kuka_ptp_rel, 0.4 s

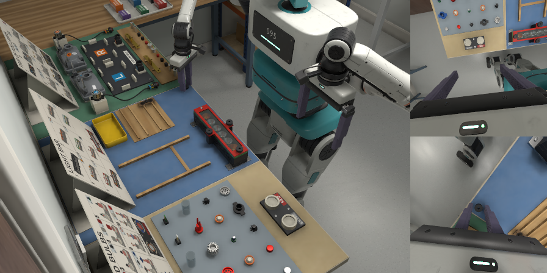R joints 62 87 -87 133 -108 73 -70, 285 -349 840, 0 0 -100, 88 47 0, 36. L joints 169 82 -126 131 -53 115 -126, 241 339 1142, 0 0 -100, 0 -100 0, 128. Torso joints 383. Base. Camera 876 857 1908, -34 -61 -72, -86 51 -2

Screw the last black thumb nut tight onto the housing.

R: PTP_REL {A1 -0.10, A2 -0.18, A3 -0.06, A4 -0.22, A5 -0.06, A6 -0.10, A7 -0.05}
R: GRIP(16.9)
